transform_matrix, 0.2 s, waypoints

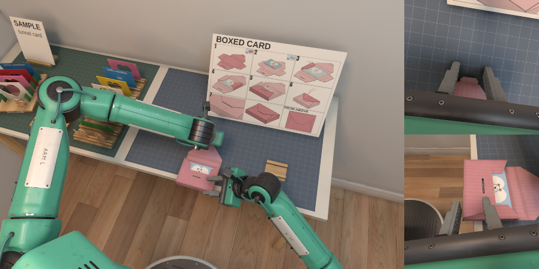R 446 -28 29, 5 80 -60, 98 7 17, 34. L 624 17 18, 43 0 -90, -2 -100 -1, 40. Base. Camera 141 -153 914, 47 20 -86, 29 -96 -6
right matrix: -0.181 0.982 0.046 0.446 0.595 0.072 0.800 -0.028 0.783 0.172 -0.598 0.029; gripper: 0.034
left matrix: 0.904 -0.019 0.427 0.624 -0.022 -1.000 0.001 0.017 0.427 -0.011 -0.904 0.018; gripper: 0.040
base: 0.000 0.000 0.000

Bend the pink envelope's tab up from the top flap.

right matrix: -0.172 0.984 0.040 0.446 0.604 0.074 0.794 -0.028 0.778 0.161 -0.607 0.025
left matrix: 0.993 -0.022 0.119 0.630 -0.023 -1.000 0.004 0.017 0.119 -0.006 -0.993 0.014; gripper: 0.003
